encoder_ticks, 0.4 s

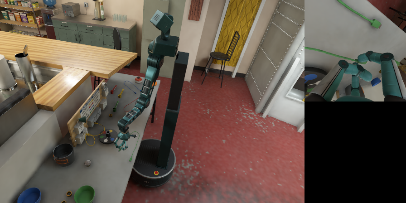R joints -70 16 71 -3 -100 -13, 220 401 51, 6 44 -90, 12 89 44, 24, tips 0 29 106, 14 8 137, -13 8 137. Torso joints 774. Base. Camera -126 1289 1269, 12 -78 -61, -97 -21 8
1254,2229,2851,2010,910,1901,24,0,29,106,14,8,137,-13,8,137,774,0,0,2048

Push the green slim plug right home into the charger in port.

1317,2110,3113,2053,829,2098,8,0,29,106,1,1,127,0,1,127,774,0,0,2048
